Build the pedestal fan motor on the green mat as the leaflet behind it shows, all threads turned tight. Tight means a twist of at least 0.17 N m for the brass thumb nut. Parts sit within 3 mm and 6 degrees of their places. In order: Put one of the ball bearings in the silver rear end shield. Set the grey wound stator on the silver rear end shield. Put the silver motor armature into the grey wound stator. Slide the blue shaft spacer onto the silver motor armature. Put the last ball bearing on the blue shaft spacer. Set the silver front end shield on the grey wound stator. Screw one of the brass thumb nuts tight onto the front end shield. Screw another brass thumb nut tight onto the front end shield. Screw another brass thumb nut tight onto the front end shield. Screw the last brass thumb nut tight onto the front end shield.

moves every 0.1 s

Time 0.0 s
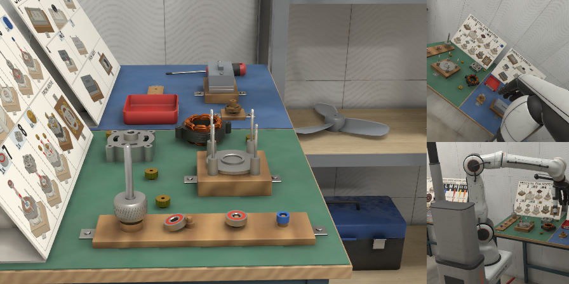C523 R553544560500600501401501489136t521485675i530648677m506649678r482650673l460647646e645466484

hold
R500502500
R500509500e500509500
R500518499e500518500
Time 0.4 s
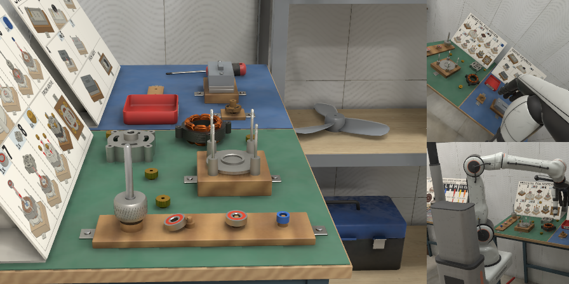C523 R553547560501600501401501489136t521485675i530648677m506649678r482650673l460647646e645468484

R501524499e500522500
R501524500e500521500
R500523500e500521500
R500519499e500521500
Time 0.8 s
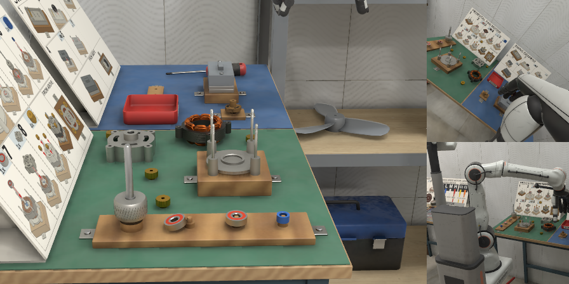C523 R553558560501600500401501489136t521485675i530648677m506649678r482650673l460647646e645477485

R500513499e501520499
Re501512499
hold
hold
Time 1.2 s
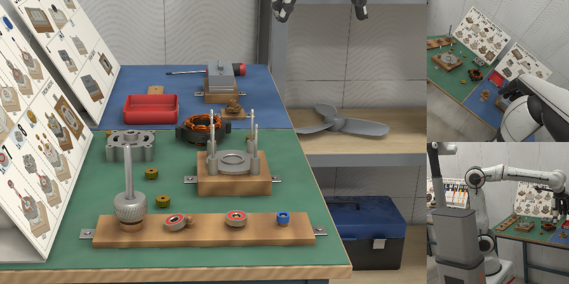C523 R553560560500600501401500489136t521485675i530648677m506649678r482650673l460647646e645483484

hold
hold
R493503479500505500500t500503501i500497501m500497500r500497500l500498501
R486506457500511500500t500508501i500492501m500491500r500491500l500494503
R483506446501513501500t500512501i500489501m500488500r500488500l500492504
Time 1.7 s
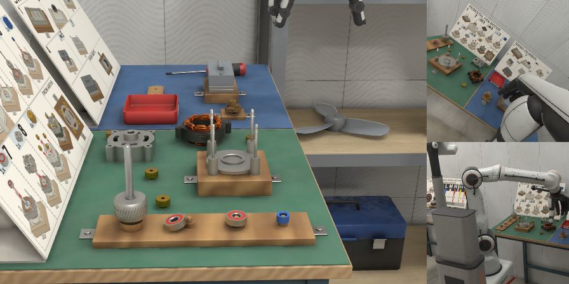C523 R550561551501600500400501498135t521488676i530644678m506645678r482646673l460644647e649483479

R484506448501512502500t500511500i500488500m500488500r500488500
R484506450500511502500t500511500i500490500m500488500r500488500
R484506450500512501500t500512500i500489500m500488500r500488500l501496502
R485506454500511501500t500513500i500489500m500488500r500488500
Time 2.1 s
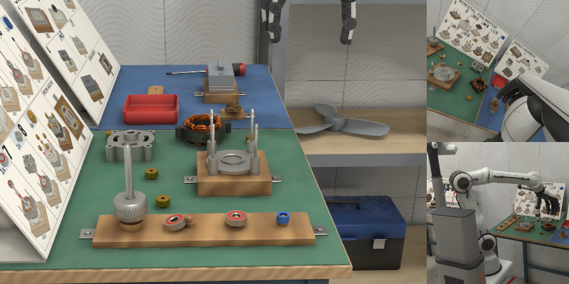C523 R543564529501600501401500517104t521503677i530629678m506629678r482629673l460638650e663485474

R486505457500510502500t500512500i500489500m500488500r500488500l500495502
R486505458500509502500t500511500i500489500m500488500r500488500l500492503
R487505460500509502500t500510500i500489500m500488500r500488500l500492503
R487505460499510501500t500510500i500489500m500488500r500488500l500491502
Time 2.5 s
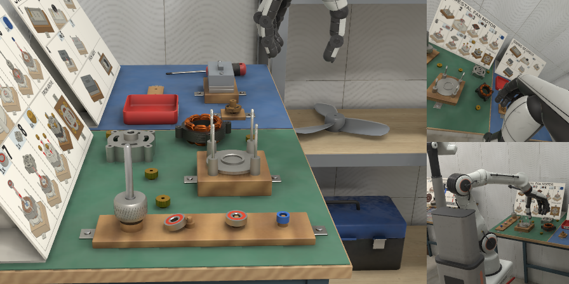C523 R536567511499600503405498531074t521518677i530615678m506614678r482614673l461629654e669486480

R486505459499510501500t500509500i500488500m500488500r500488500l500488501
R485506456499511501500t500509500i500487500m500488500r500488500l500488500
R484506455499511501500t500509500i500488500m500490500r500494500l500489500
R483506452500511501500t500509500i500494500m500495500r500495500l500489500
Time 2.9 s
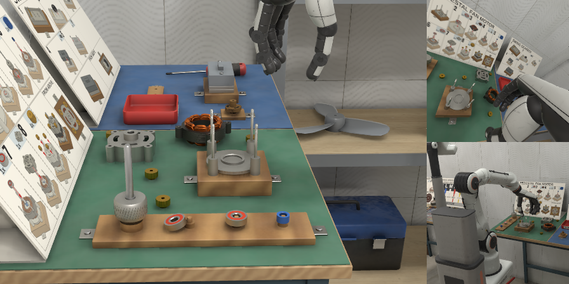C523 R529569492498600503411497546048t521529677i530599678m506598678r482599673l461614655e664485487

R483507450500512501500t500499500m500499500r500497500l500488500
R483507449499512501500t501506498i500494498m500496499r500497500l500488500
R483507450499512501500t500501500i500498500m500498500l500499500
R483507450499512500500t500504500m500499500l500498500
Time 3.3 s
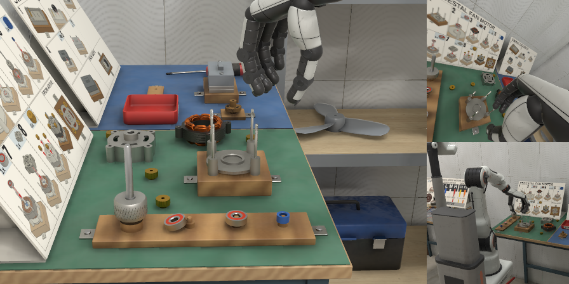C523 R522572470497600504422495562037t522535676i530593677m506594677r482596673l461601655e646482487

R483507449499512500500i500502501l500498500
R483507450499512500500t500503500i500499500m500499500
R483507450499512500500t501511498i500494498m500497499
R483507451499511500500t500502500i500499500m500499500
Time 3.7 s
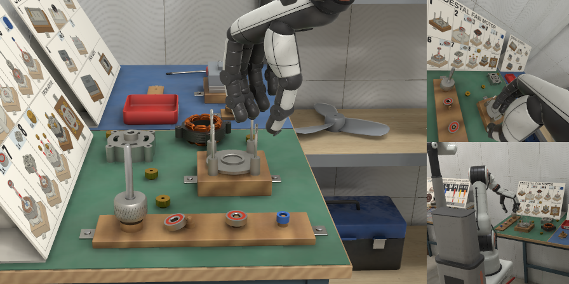C523 R514575448497600505435494576033t522539676i530593678m506594678r482596673l461599655e626485475

R485512457499510500500i500503500m500502500
R489520468499508500500i500504501
R494518482498504500500
R498508494
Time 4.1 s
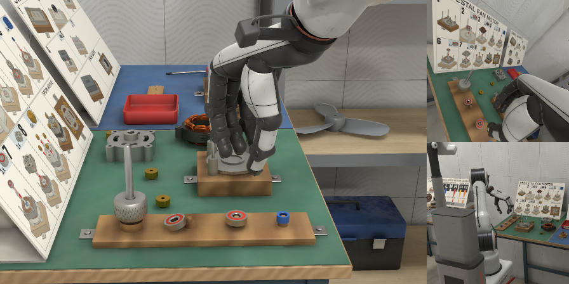C523 R508582433498600506445494583035t522539676i530595678m506595678r482596673l461599655e613491464

hold
R501499502499500501500
hold
R501499501500500500500
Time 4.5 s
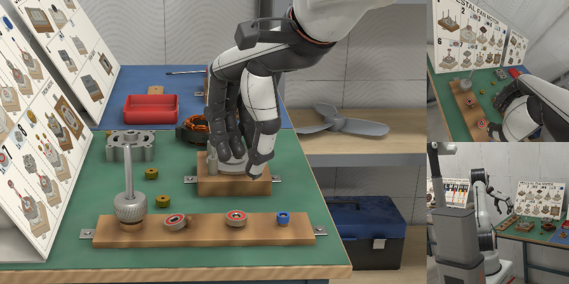C523 R508582433497600505445494583035t522539676i530595678m506596678r482596673l461599655e613491464

hold
hold
R499510502
R497526502
R496535502500499499500
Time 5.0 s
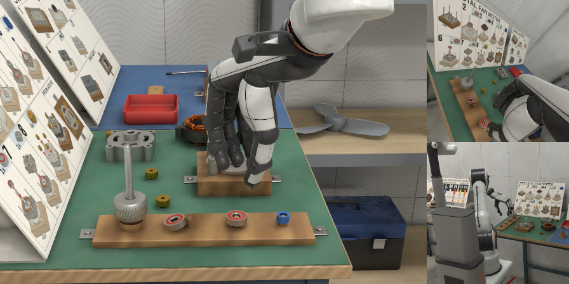C523 R507588433497600505445494583035t522538676i530595678m506596678r482596673l461599655e611492463

R497533502
R498529502
R500523502
R501515502
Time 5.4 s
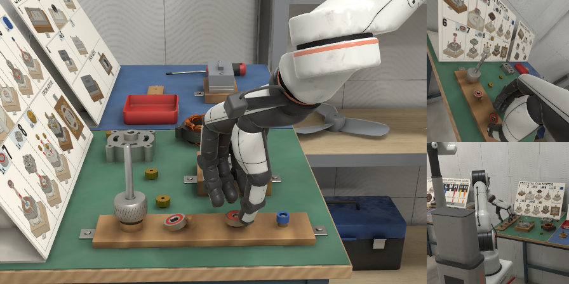C523 R506601433498600505444495583035t522538676i530595678m506596678r482596673l461599655e607495460

R501506501
hold
hold
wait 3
R502498502
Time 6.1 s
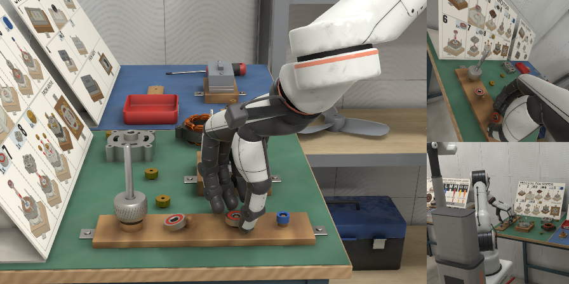C523 R506603433498600505444495583035t522538676i530595678m506596678r482596673l461599655e607495460

hold
R501498502
hold
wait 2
R500501501
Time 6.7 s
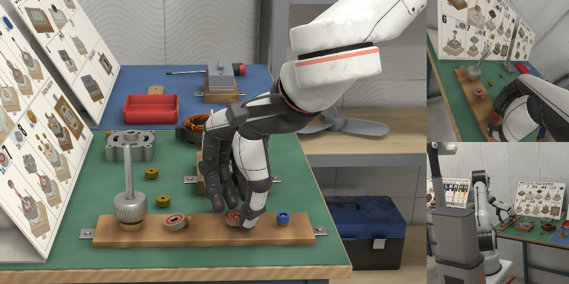C523 R506603433498600505444495583035t522538676i530595678m506596678r482596673l461599655e607495460

R500503501
R500504501
R501502501
R501502501t500499500
R501499501
hold
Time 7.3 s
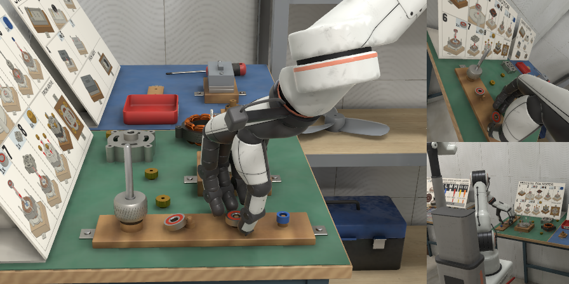C523 R506604433498600504444495583036t522538676i530595678m506596678r482596673l461599655e606495460

hold
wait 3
Rt500504501i500494500m500496501r500495500l500494500
Rm500496500
R501499501t500504500i500494500m500495500r500495500l501494500
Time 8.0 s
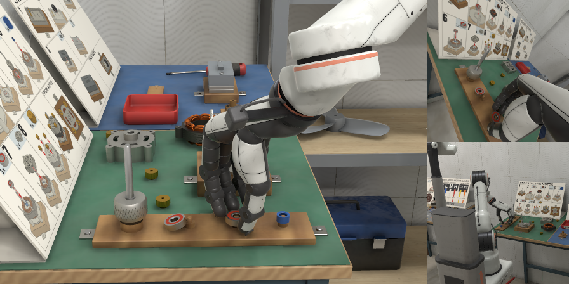C523 R506604433498600505444495583029t522540677i530590678m506592678r482592673l460594655e607495460

R501499501t500506500i500494500m500494500r500495500l501494500
Rt500506500i500494500m500495500r500495500l500494500
Rt500501500i500498500m500495500r500495500l500495500
Rt500500499m500494500r500495500l500494500
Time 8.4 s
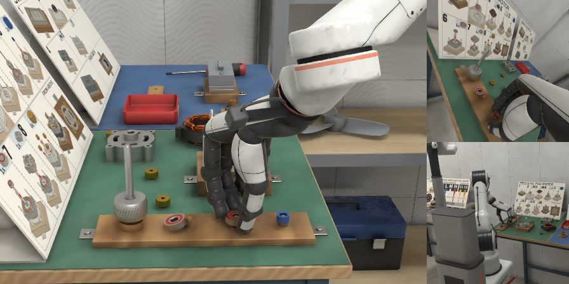C523 R506604433498600505444495583023t521542678i530587679m506587678r482586673l461587655e607495460

Rt500506499i500495499m500499500r500493500
Rt501513497i500493498m500500499r500495500
Rt501517496i500492497m500500498
Rt501515496m500497498
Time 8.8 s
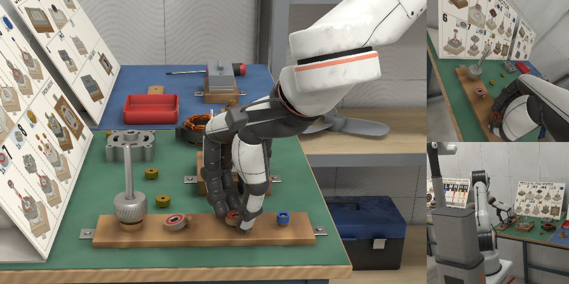C523 R506604433498600505444495583021t521544677i530586678m506587678r482580673l461583655e607495460

Ri499491498l500499500
R500492502i499491498
R500481502
R501471503500501500500t501515496i499490497
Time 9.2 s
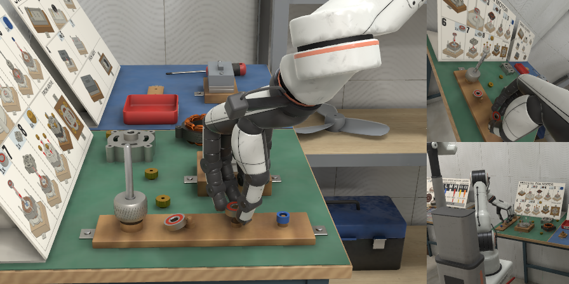C523 R506599433498600505444495583020t521545677i530586679m505587678r482580673l461582655e608494460

R501468505500502500500t502516496m501496499
R501468511500504500500i499489497
R501469519500506500500t502517495m500495498
R500471528500509500500i499488496m500495498
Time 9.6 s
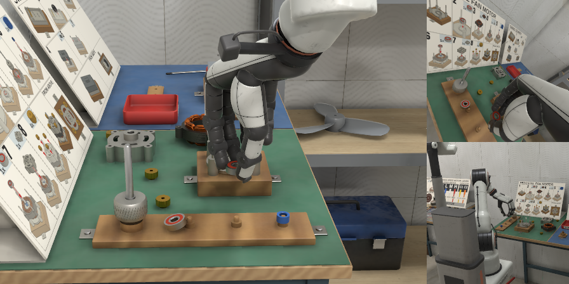C523 R506585439498600505451495587020t521545677i530586679m506587678r482580673l461582655e611492464

R500477537500513500500
R500481542501515500500
R501482545501516499500
R501483546501516499500
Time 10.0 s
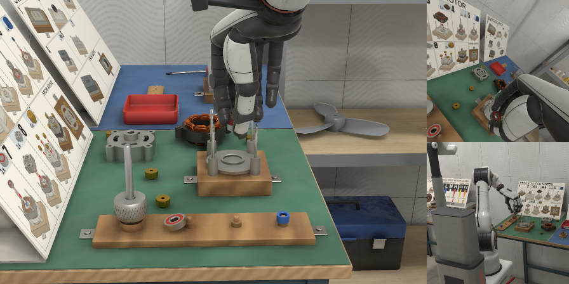C523 R507577458499600505472495596020t521545677i530586679m506587678r482580673l461582655e612490469

R500484546501516500500
R501491542501515500500
R501503534501512499500
R500509522501508499500
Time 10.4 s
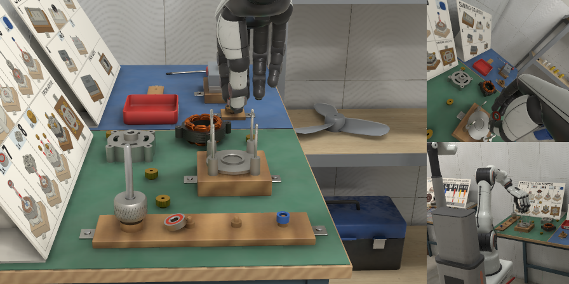C523 R507575474501600505491495599020t521545677i530586679m506587678r482580673l461582655e610490473

R501506510
hold
hold
hold
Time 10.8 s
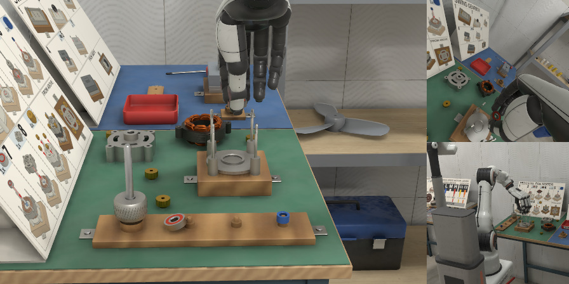C523 R507576475501600506493494600020t521545677i530586679m506587678r482580673l461582655e609490473

hold
Rt502516496r501503500l500503500
Ri499492498l499506501
Rr501506502l499506501
Rr501507502l499506501
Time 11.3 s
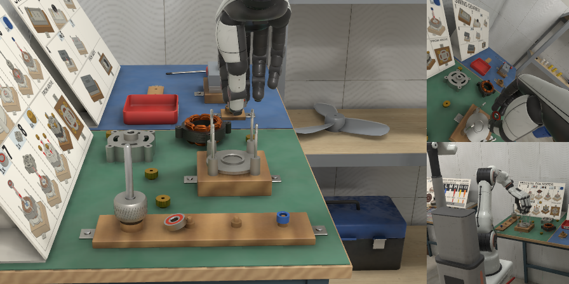C523 R507576475501600506492494600020t522546677i530587679m506587678r483583673l460587656e609490473

Rr501507502l500506501
Ri500490497r500507502l500507501
Ri500492498r500507502l500507501
Rt501515496r500507502l500507500
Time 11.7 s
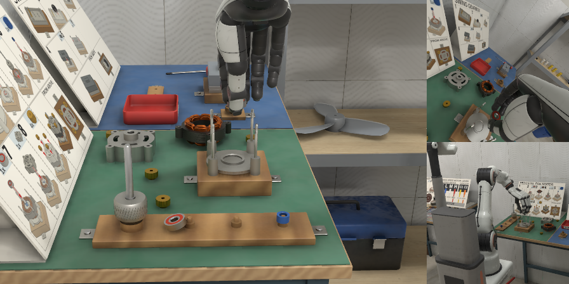C523 R507576475501600506492494600020t522546677i530587679m506587678r484593676l460596657e609490473

Rr500507502l500507500
Rt500515496i499491497r500507501l500507500
Rr499507501l500507500
hold
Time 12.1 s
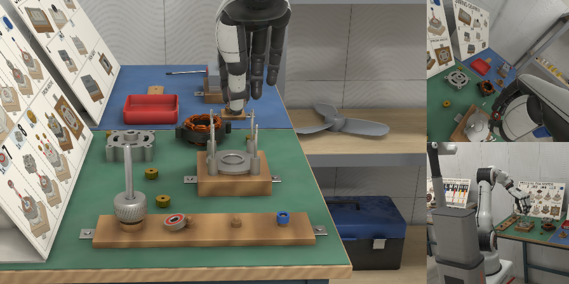C523 R507576475501600506492494600020t522546677i530587679m506587678r484602678l460605657e609490473

Rr499503499l501504499
Rr501503499l501507499
Rr501507501l501507499
Rr500507501l501507499
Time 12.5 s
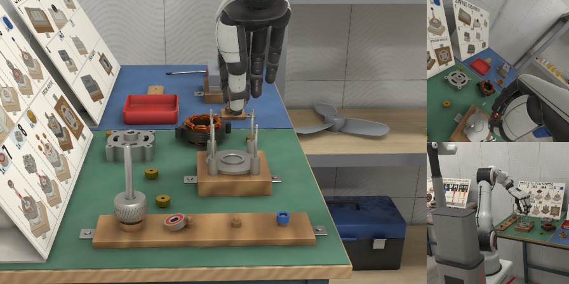C523 R507576475501600506492494600020t522546677i530587679m506587678r484607678l461612656e609490473

Rr499507501l501507499
Rr499507500l501507499
Rr499507500l501507499
Rr499508500l500506499
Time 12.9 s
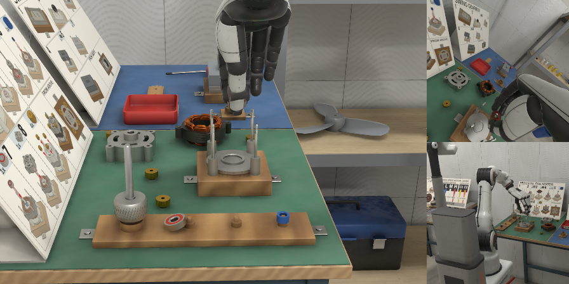C523 R507576475501600506492494600020t522546677i530587679m506587678r483617679l462621655e609490473

Rr500508500l499506498
Rr500508500l499506498
hold
hold
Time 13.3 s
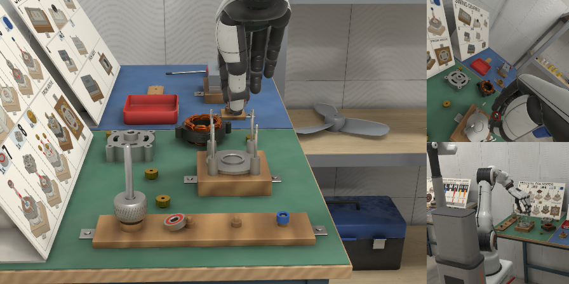C523 R507576475501600506492494600020t522546677i530587679m506587678r482627679l461629653e609490473

Rr501506499l502502499
Rr500508499l500506498
Rr499508499l498506498
Rr498507499l497506498
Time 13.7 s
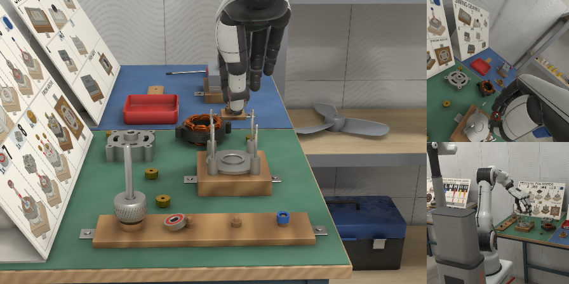C523 R507576475501600506492494600020t521546677i530587679m506587678r482635678l460634651e609490473

Rr499507499l498506498
Rr499508499l498506498
Rr500508498l498506498
Rr500507498l498506497
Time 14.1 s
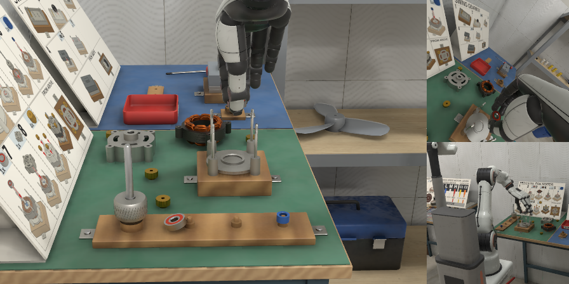C523 R507576475501600506492494600020t521546677i530587679m506587678r481645676l458642648e609490473

Rr500507498l499506497
hold
hold
R498510500500500501500
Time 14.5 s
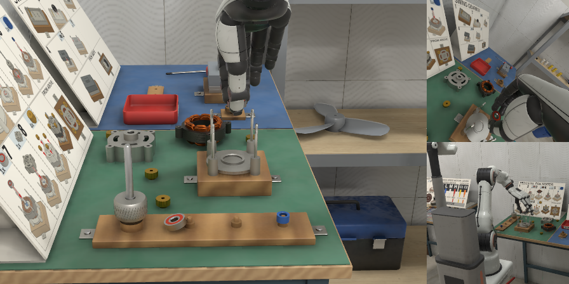C523 R507576475501600506493494600020t521546677i530587679m506587678r481651674l457647646e609490473

R496521498
R497528499
R500527500
R501525501
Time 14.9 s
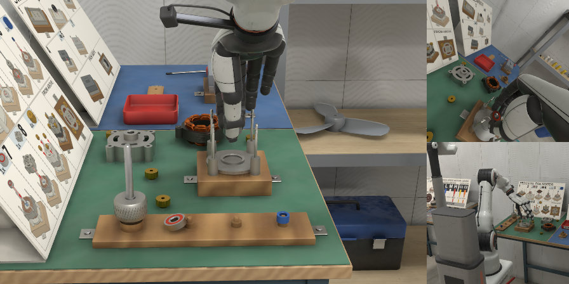C523 R505589474501600506492494600020t521546677i530587679m506587678r481651674l457647646e605492472

R501523501
R501517500
R501512500
R501506501
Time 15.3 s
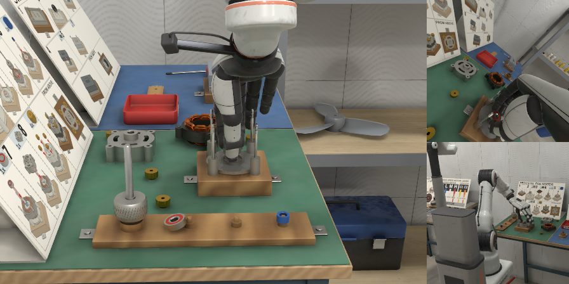C523 R505596474500600506493494600020t521546677i530587679m506587678r481651674l457647646e603494471

hold
hold
hold
R501500500
R501501500
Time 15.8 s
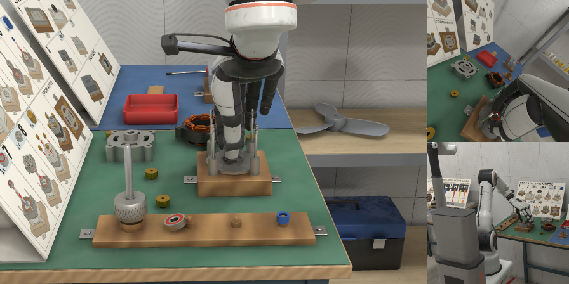C523 R505596474500600506493494600020t521546677i530587679m506587678r481651674l457647646e603494471

R501502501
R501502501
R501501501
R501501500
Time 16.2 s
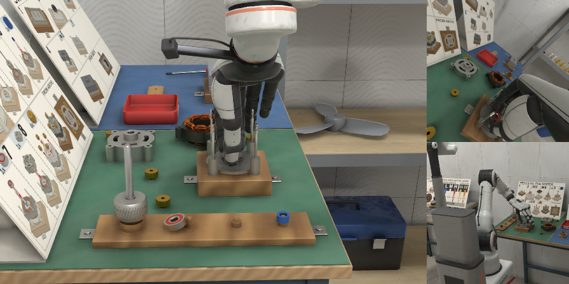C523 R505597474500600506492494600020t521546677i530587679m506587678r481651674l457647646e603494471

R501501501
R501502501r499507498l499503498
R501499501m500496499
Rr499507497l499503498
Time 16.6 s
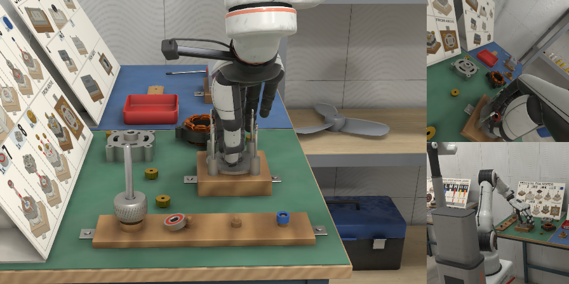C523 R505598474500600506492494600020t521546677i530587679m505587678r480656673l456650644e602494471

Rr499507497l499504497
Rr500507497l499505497
Rr500507497l498505497
Rr500507497l499504497
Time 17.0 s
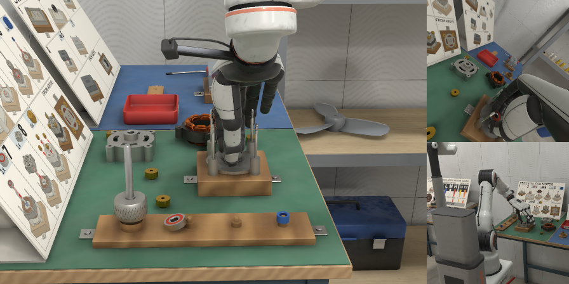C523 R505598474500600506492494600020t521546677i530587679m505587678r480664669l454656640e603494471

Rt500508498i500496499m500498499r500502499l500500499
R501498500t501500500i500499500m500499500r500496502l501498501
Rt500499500i500501500m500501500
R501497501t500499500i500502500m500502500
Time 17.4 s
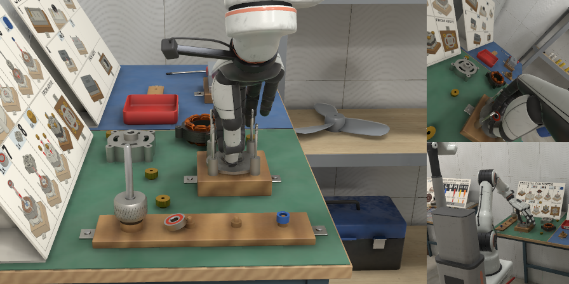C523 R505597474500600506493494600023t522544677i530588679m505588678r480664670l456650644e603494471

R501490501t500499500i500502500m500503500l499502499
R501478501t500498500i500503500m500503500
R501470501t500491500i500510499m500508500r501495501l501501499
R501468501t500486500i500514499m500513500r502491502l503498501
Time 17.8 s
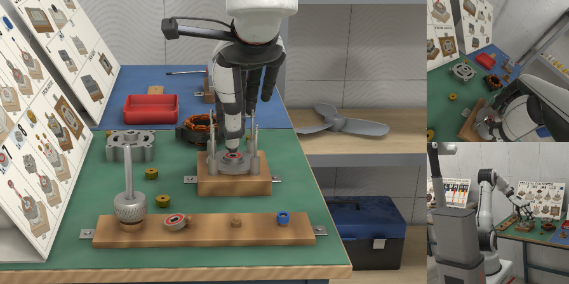C523 R505589474500600506492494600031t521541677i530593679m505593678r480661670l456651643e605492472

R501469500t500482499i500516499m501516499r502491502l504497502
R501468500t500481499i499516499m501517499r501493501
R501475501t500481500i499516500m500517500l502498501
R501489501t500482500i500517500m500517500
